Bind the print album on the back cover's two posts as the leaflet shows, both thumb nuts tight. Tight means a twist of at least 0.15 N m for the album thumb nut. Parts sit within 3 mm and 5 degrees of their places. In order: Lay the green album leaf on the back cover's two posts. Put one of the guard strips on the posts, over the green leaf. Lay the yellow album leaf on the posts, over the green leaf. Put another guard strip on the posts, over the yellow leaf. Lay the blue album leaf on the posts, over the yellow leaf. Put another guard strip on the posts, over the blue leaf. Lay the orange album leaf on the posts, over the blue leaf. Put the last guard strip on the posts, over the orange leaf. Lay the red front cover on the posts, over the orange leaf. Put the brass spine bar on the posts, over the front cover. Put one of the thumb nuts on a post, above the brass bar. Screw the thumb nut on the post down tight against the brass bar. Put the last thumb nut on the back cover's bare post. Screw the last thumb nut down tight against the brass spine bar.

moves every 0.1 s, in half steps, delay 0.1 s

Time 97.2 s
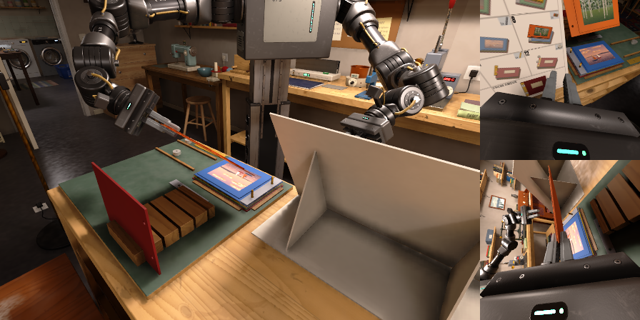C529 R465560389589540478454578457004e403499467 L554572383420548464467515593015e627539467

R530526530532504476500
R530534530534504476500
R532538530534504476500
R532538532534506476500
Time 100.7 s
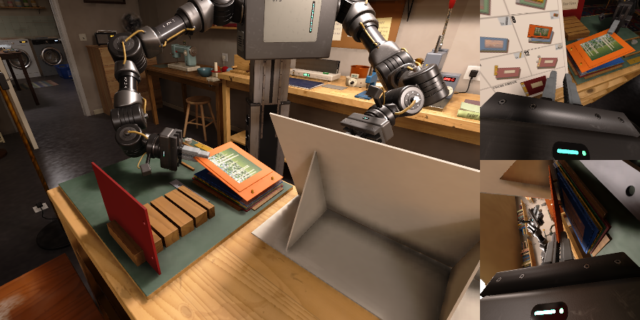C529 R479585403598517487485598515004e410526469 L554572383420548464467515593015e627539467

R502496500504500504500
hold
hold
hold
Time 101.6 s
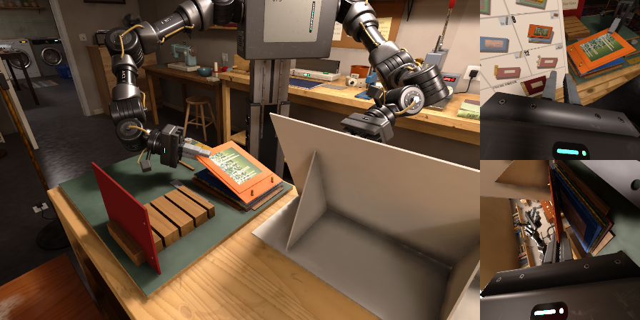C529 R480584403596523487479596517006e409523468 L555572383420548464467515593015e627539467

R500510506495504518500e488470499
R498510506495504520520
R500510506495504520500
R500510506494506522511
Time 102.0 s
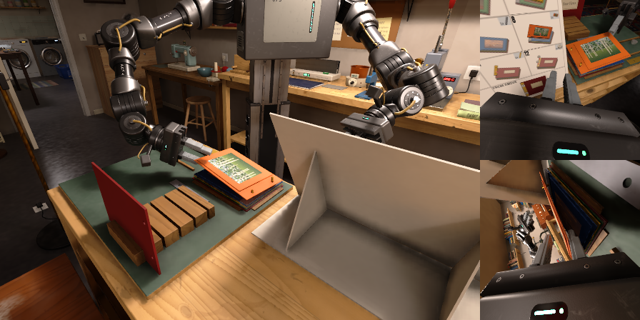C529 R480586404593532484470594515032e407518468 L554572384420548464467515593015e627539467

R497508508495506520500
R493508510495504518500
R487504513495504514500
R481502515497502510500
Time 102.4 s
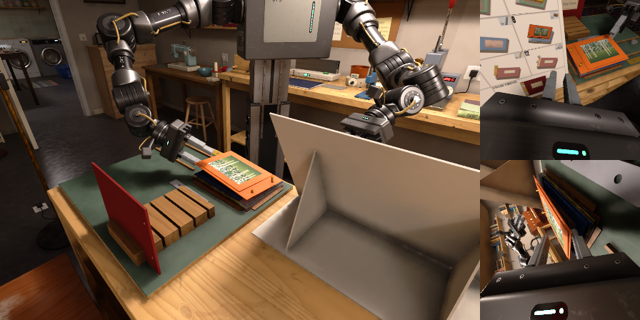C529 R479588405587544479457590512043e404513470 L554572384420548464467515593015e627539467

R472498520499500508500
R468494524499500508500
R468492522497496514500
R471492516495494518500
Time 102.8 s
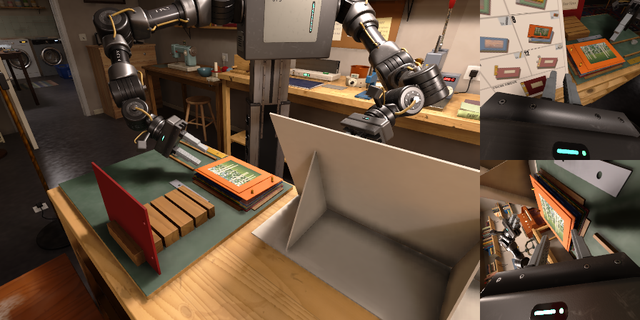C529 R473588410584550478452587512043e401510473 L554572383420548464467515593015e627539467

R476494504488488523500
R482500495484484525500
R489502483480482527500
R494506477478480527500
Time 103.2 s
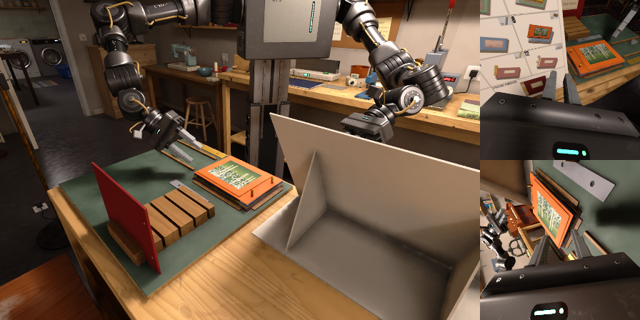C529 R469587410577560480438579500043e399505475 L554572384420548464467515593015e627539467

R496508476476478524500
R496508474474478524500
R494506473474480524500
R496506474476480526497
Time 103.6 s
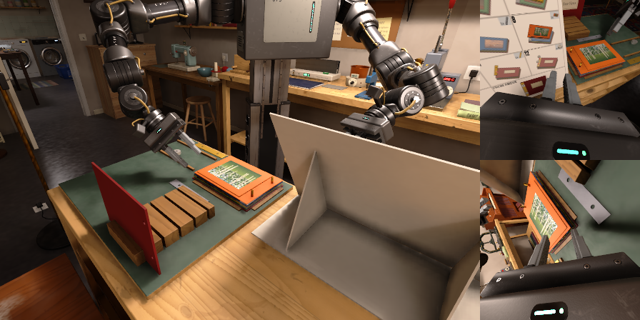C529 R468588406570568480429567481043e401503471 L555572383420548464467515593015e628539467

R496506474476478526497
R494508473476478526500e516486475
R494508472474478524500
R494506470474480524500
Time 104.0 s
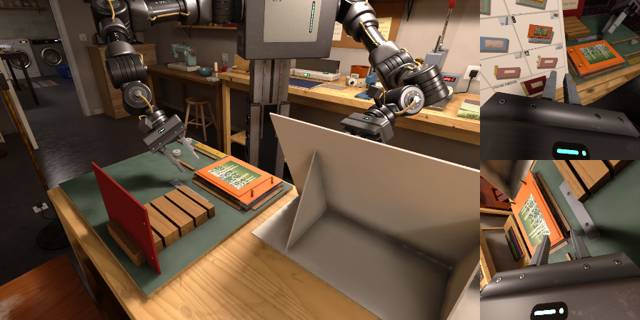C529 R467590400559577477423547457040e404502466 L555572383420548464467515593015e627539467

R494506473476480524500
R494506473476480526500
R494506472474478526500
R496506472474478524500
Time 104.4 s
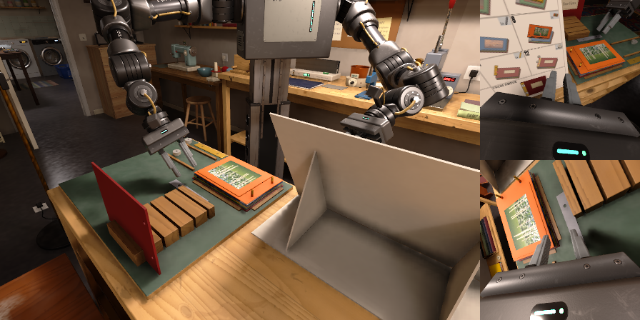C529 R465591394549582471424524440040e407500463 L554572384420548464467515593015e627539467

R496504476478482523500
R495504480481486519500
R497502484487488513500
R497502490491492509500
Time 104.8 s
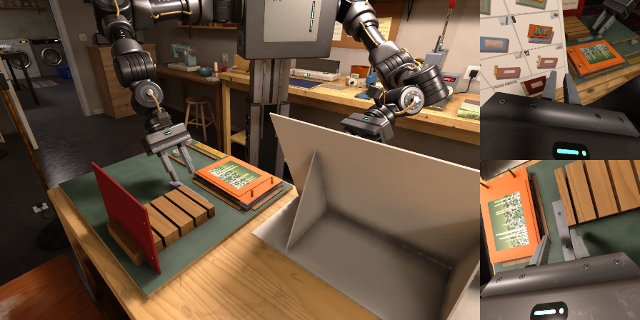C529 R464592389541584464430504429040e409500460 L554572383420548464467515593015e627539467

hold
hold
R500498500
hold
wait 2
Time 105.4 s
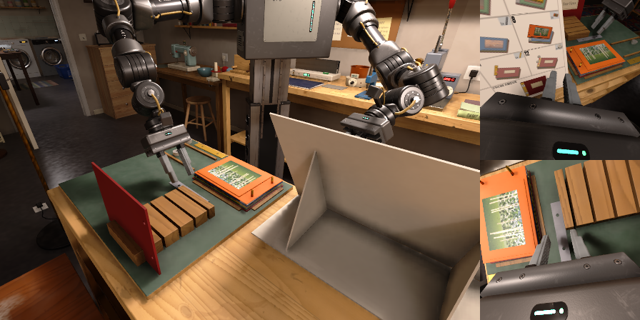C529 R464592388540584463432500427040e409500460 L554572384420548464467515593015e627539467

R500512500498500500500
R500524500
R500534502
R500536502500502500500
R500528500
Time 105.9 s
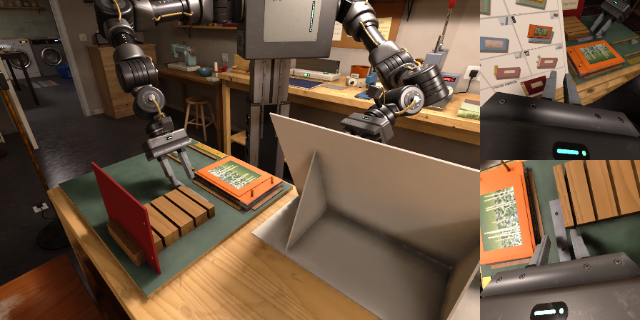C529 R464596388540584463432500427040e410502459 L554572384420548464467515593015e627539467

R502518500
R502506500
hold
hold
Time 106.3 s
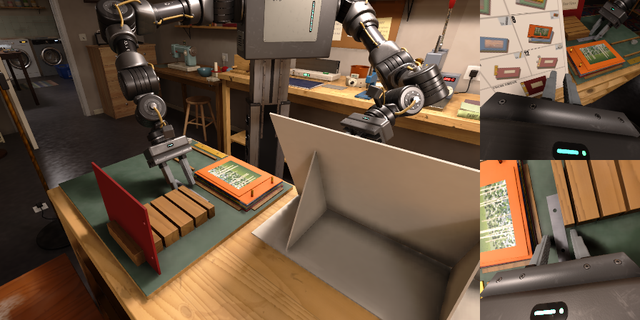C529 R464600388540584462431500427040e411504458 L554572384420548464467515593015e627539467

R500500502500500500470
hold
hold
hold
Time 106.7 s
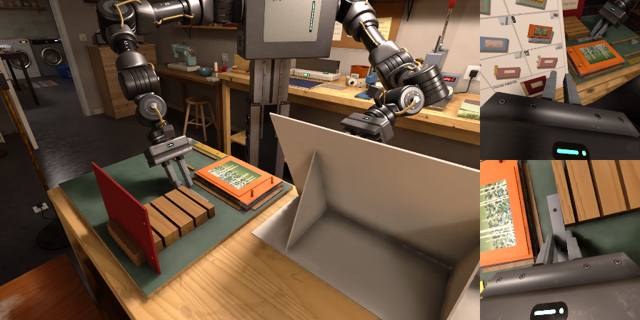C529 R464600388540584462431500428023e411504458 L555572384420548464467515593015e627539467

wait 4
R500492500
R500484498
R506474498500504500500
R512468499500510500500
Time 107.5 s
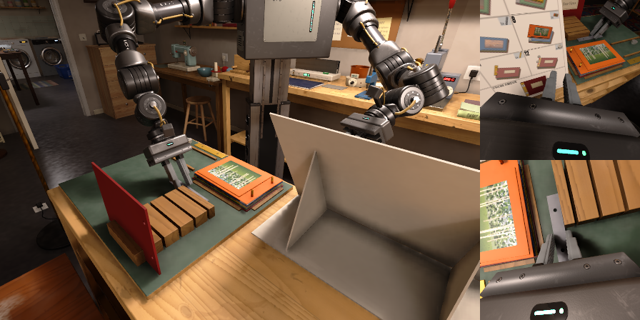C529 R464599388540584462431500427023e411503459 L554572383420548464467515593015e627539467

R522468498500520500500
R532472496500526500500e505486492
R540482495500532500500e515490481
R546488495500538500500
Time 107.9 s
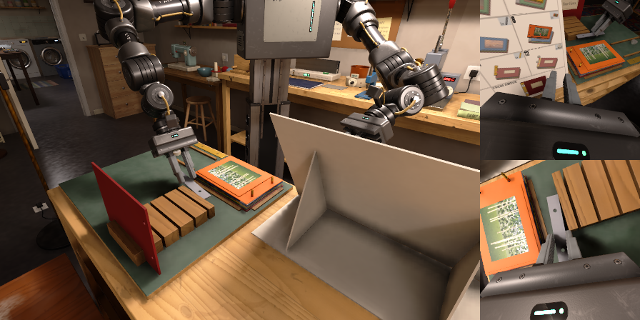C529 R467594388536584459425500434023e410501458 L554572384420548464467515593015e627539467

R548492495500542500500
R548492495500542500500
R548492497500540500500
R548492497500540500500
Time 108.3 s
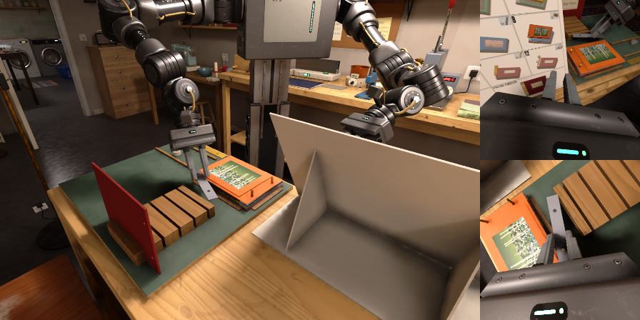C529 R477591387523584450409500459023e416501453 L554572383420548464467515593015e627539467

R548492497498542500500
R548492497500542500500
R548492497500542500500
R546492497500542500500
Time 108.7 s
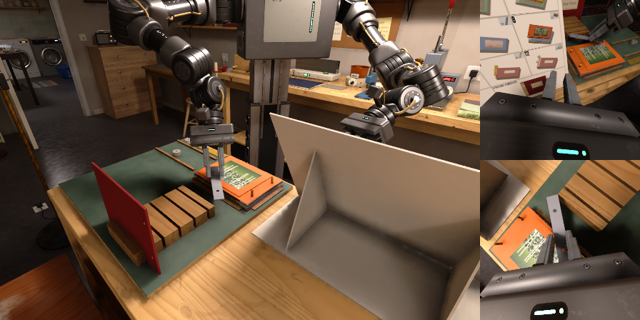C529 R486590386508583445401500485023e427503444 L554572383420548464467515593015e627539467

R546492497500542502500
R546492499500542500500
R548492499500542500500e609498458
R548494499500542500500e615490462
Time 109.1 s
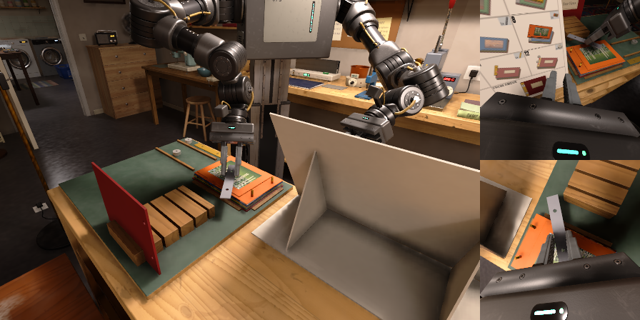C529 R496588386493583445401500513023e445504434 L554572383420548464467515593015e627539467

R548492499500542500500e623474467
R548492501500542500500e624470475
R546492501500542500500e622466483
R546494503502542500500e621466491
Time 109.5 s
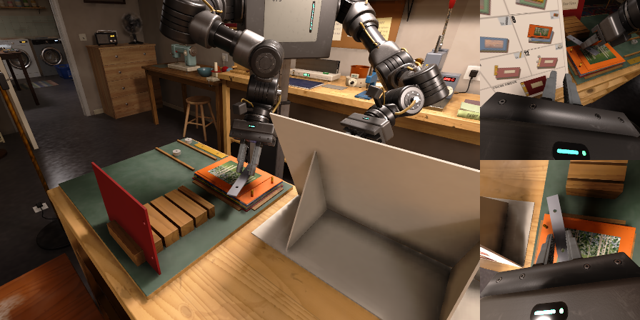C529 R504587386480583448407501537023e468500428 L554572383420548464467515593015e627539467

R542496501500538500500e608474498
R540500499500532500500e594488505 Le500500500
R532506496500524500500e576502507
R524510496500516500500e552506508
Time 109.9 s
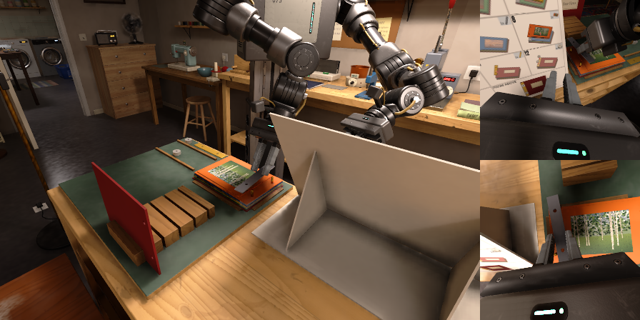C529 R513586386467583456421501561023e489495427 L555572384420548464467515593015e628540467

R514514497500508500500e532504506
R508510497e522498504 Le502502500
hold
R502504500
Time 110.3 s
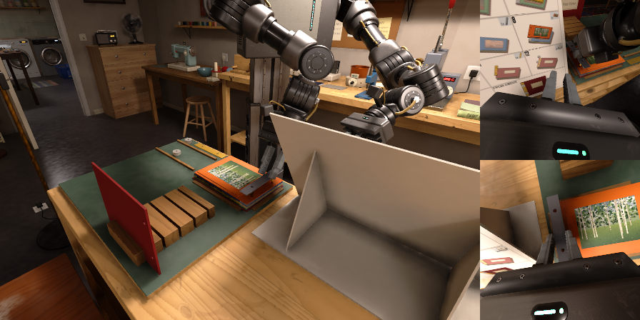C529 R517588385462583460427500569023e498495428 L554572384420548464467515593015e627538467

R500498498
hold
hold
hold
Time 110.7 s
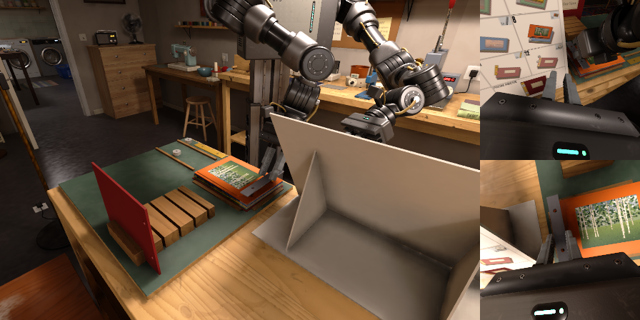C529 R517589385462583460427500568023e498495428 L555572383420548464467515593015e628539467

hold
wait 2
R498500502498502502500
R498502502498502504500
R498502500498502504500
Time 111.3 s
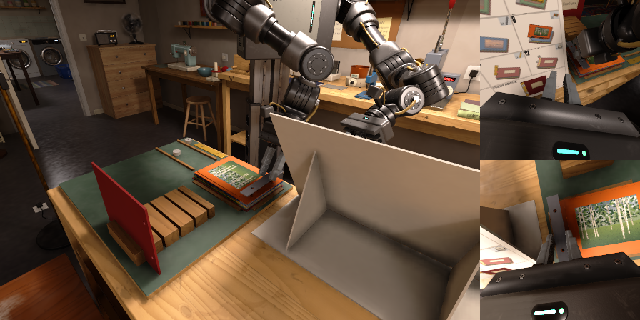C529 R517589385462583459427500569023e498496428 L555572384420548464467515593015e628539467

R498504500
R500508500
R500512500
R500512500
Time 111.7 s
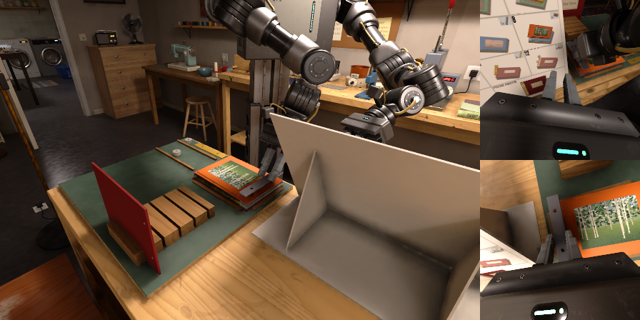C529 R517590385460582459428500569023e499497428 L555572384420548464467515593015e628539467

R500514500
R500518500
R500514500
R502506500
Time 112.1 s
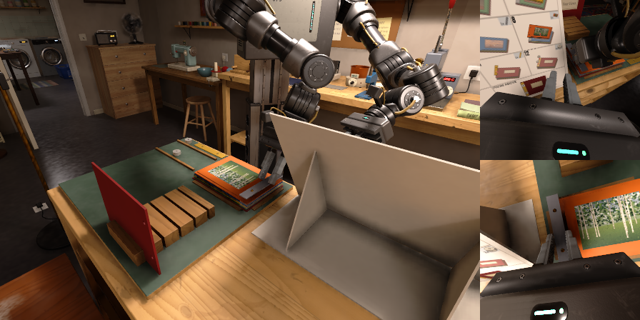C529 R517592385460582459428500569023e500499429 L555572384420548464467515593015e628539467

R500502502
R498502502
hold
R496502500
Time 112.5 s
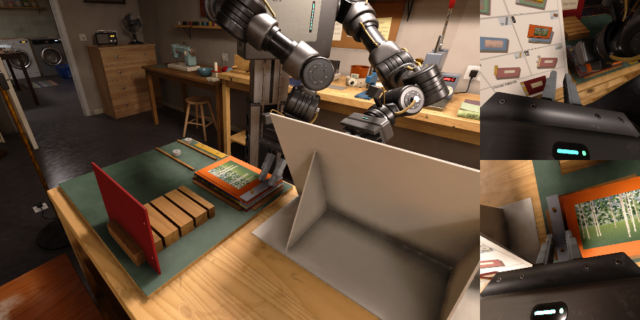C529 R517593385460582459428500569023e500499429 L555572384420548464467515593015e628539467

R498500498
hold
R500500500
R500502500
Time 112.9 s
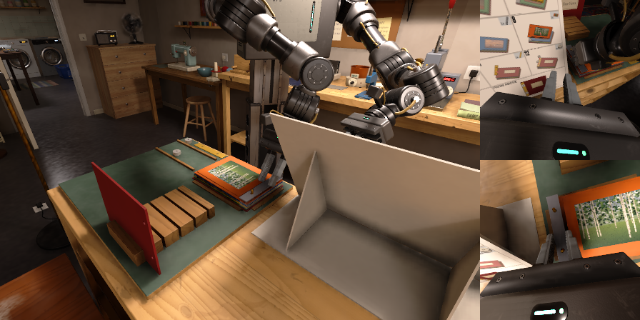C529 R517593385460582459428500569023e500500429 L555572384420548464467515593015e628539467

hold
hold
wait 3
R498500500500500500510
R498500500500500500507
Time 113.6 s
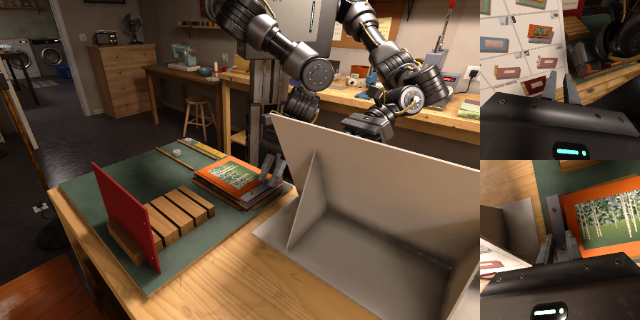C529 R517594385460582459428500569023e500500429 L555572384420548464467515593015e628539467

hold
hold
hold
hold
R500494502500500500504
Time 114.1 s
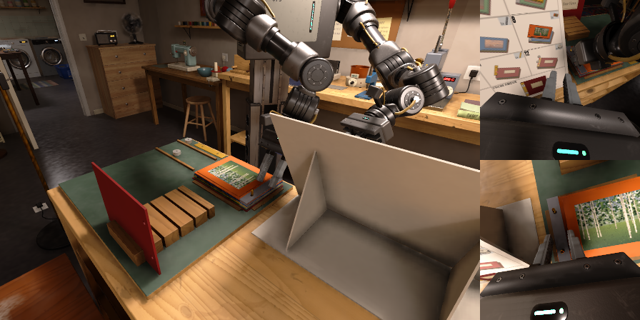C529 R517594385460582459428500569030e500500429 L555572384420548464467515593015e628539467

R498486500500498500500
R486474497498494500500
R472468494496488500500
R453464491494480500500
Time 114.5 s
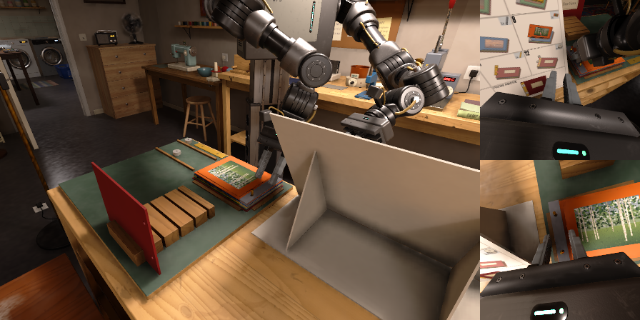C529 R515590384461582457426500567034e498498428 L555572383420548464467515593015e628539467

R433466487494472500500
R419468486492466499500
R413472486492462499497
R411472486490460499500e347476515
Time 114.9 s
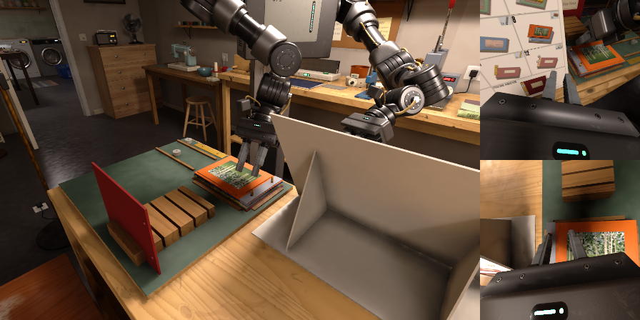C529 R504585382469580448416503554034e480490426 L555572384420548464467515593015e628539467

R411474486490460499500e329494532
R411472484490460499500e320504551
R409474483490460499500e317514569
R409472485490460499500e327512588
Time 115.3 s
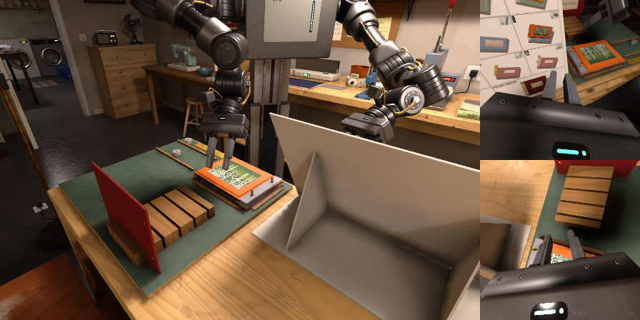C529 R485579379487576436404506526031e449487432 L555572383420548464467515593015e628539467

R411472488490460499500e342520603
R413470486488458499497e360518606
R411472486488458499500e384514604 Le500498498
R413472486488460499500
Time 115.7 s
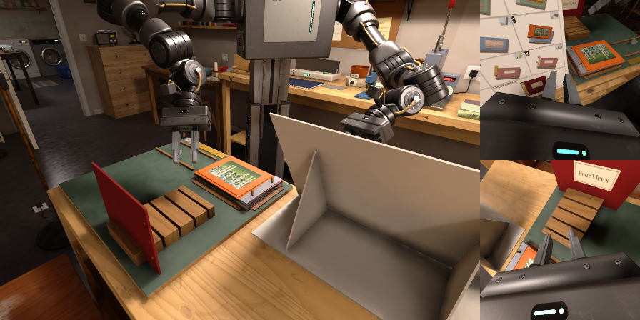C529 R467573376505571430400507499031e418490450 L554572384420548464467515593015e628539467

R413472486490460499500
R413472486490458499500
R411472488490458499500
R413472490490460499500
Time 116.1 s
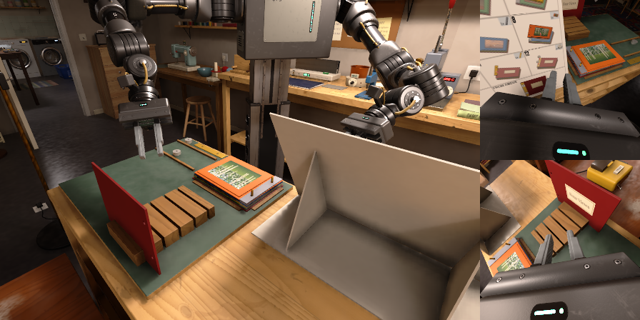C529 R449568373525566430404506471028e403491468 L555572383420548464467515593015e628539467

R414472492490460499500
R414474492490460499497
R413472490490460499500
R419476488490462499500
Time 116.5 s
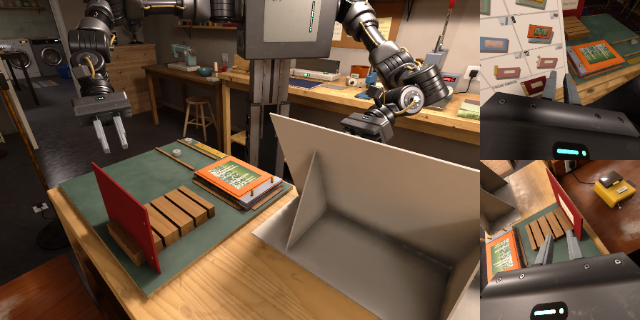C529 R432562372544561435416503446025e398492475 L554572384420548464467515593015e628539467

R433484485492466499500
R455494483494472500500
R477504482496480500500
R495508482
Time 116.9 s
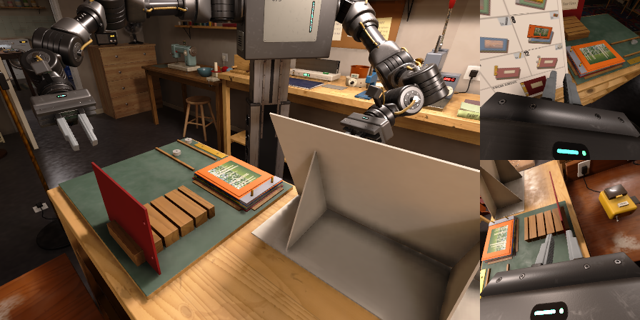C529 R419560369558558443429500429025e401493470 L554572384420548464467515593015e628539467

R507512484498496500500
R511508491
hold
hold
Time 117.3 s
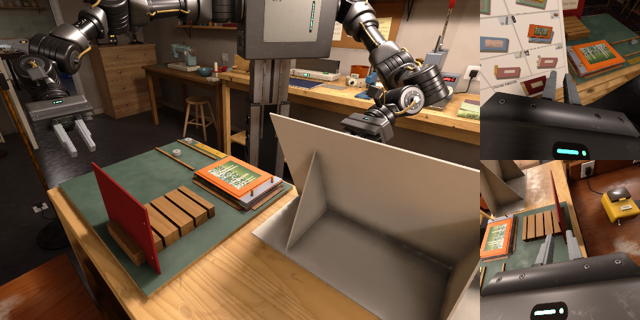C529 R420562366560557444432500427025e405496465 L555572383420548464467515593015e628539467

R500500500
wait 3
R511508491
R522518479
R536532467
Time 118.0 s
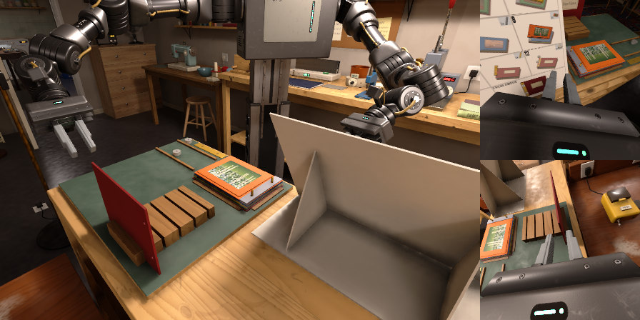C529 R421562366560557444432500427025e405497464 L554572384420548464467515593015e628539467

R545540457502500500500
R545540459
R536532467
R524520478
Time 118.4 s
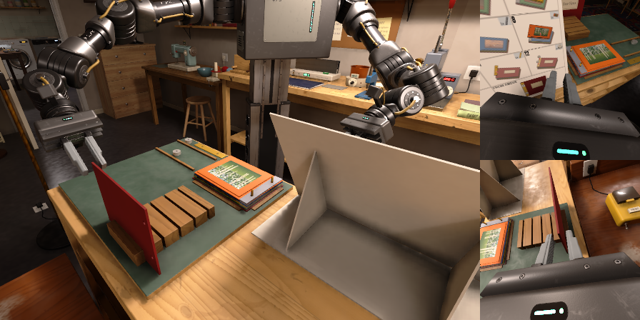C529 R429569358560558445432501427025e413503456 L555572383420548464467515593015e628539467

R515512487
hold
hold
hold
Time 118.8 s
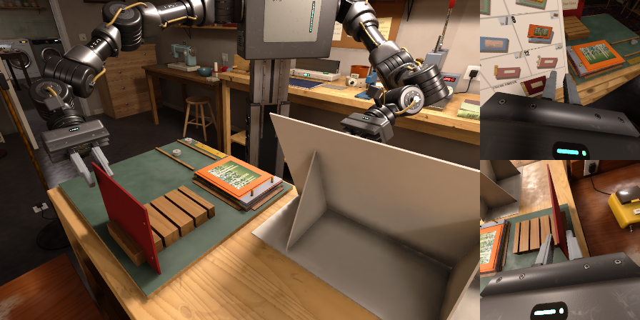C529 R432573355560558445432501427025e417507453 L554572384420548464467515593015e628539467

R500498500500500500475
hold
hold
hold
hold
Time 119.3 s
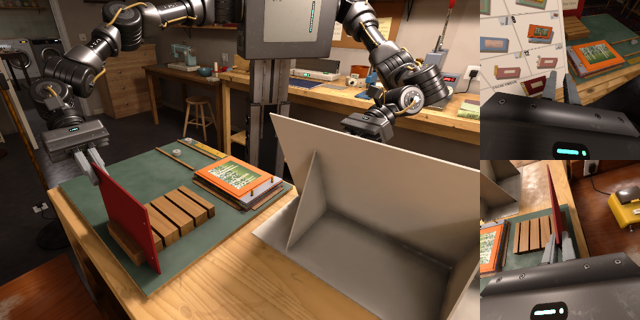C529 R432573355560558445432501427004e417506453 L554572384420548464467515593015e628539467

hold
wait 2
R500492500
R500484500
R502468500
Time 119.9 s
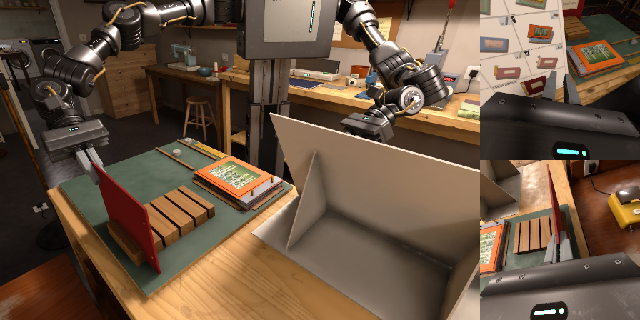C529 R432572355560558445432501427003e417506453 L554572383420548464467515593015e628539467

R504458504502500498500
R509452513506500494500
R517456521511500489500
R532468532522498479500
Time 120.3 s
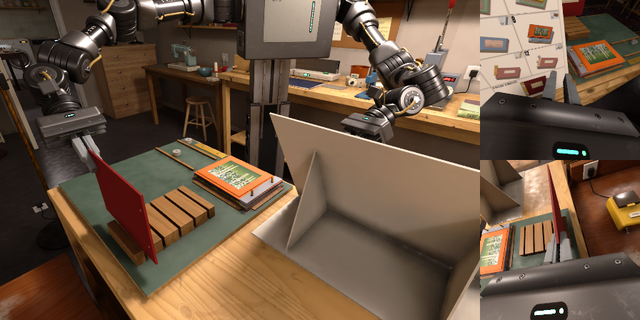C529 R432565355559558445431501427003e414500455 L554572383420548464467515593015e628539467

R535478539526500476500
R539488541528500474500
R539494545530500474500
R541496545532500474500
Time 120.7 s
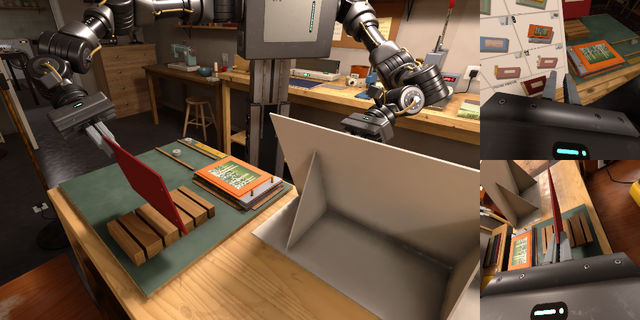C529 R440561363570557456434527430003e411497457 L555572383420548464467515593015e628539467

R543494545532500474500
R543492545530502474500
R541492547530502472500
R541492547532502472500
